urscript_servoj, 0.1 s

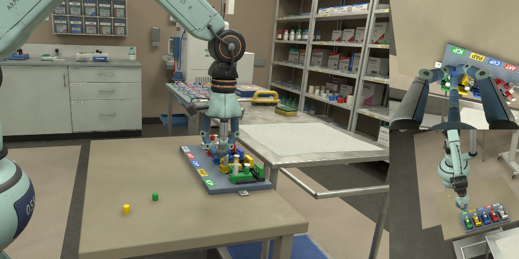R joints 6 32 92 1 50 -84, 528 -55 103, 0 0 -100, 21 98 0, 8, tips 0 -10 146, 11 6 146, -12 7 146. Torso joints 291. Base. Camera 262 -757 374, 26 92 -28, 96 -26 4
servoj([0.1023, 0.5505, 1.6046, 0.0142, 0.8664, -1.4712])
rq_move(240)
set_thumb([0.000, -0.010, 0.146])
set_index([0.011, 0.006, 0.146])
set_middle([-0.012, 0.007, 0.146])
set_torso([0.291])
set_base([0.000, 0.000, 0.0000])

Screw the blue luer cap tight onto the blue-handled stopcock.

servoj([0.0426, 0.5704, 1.5653, 0.0033, 0.8846, -1.7911])
rq_move(255)
set_thumb([0.000, -0.001, 0.141])
set_index([-0.002, -0.001, 0.138])
set_middle([0.001, -0.001, 0.139])
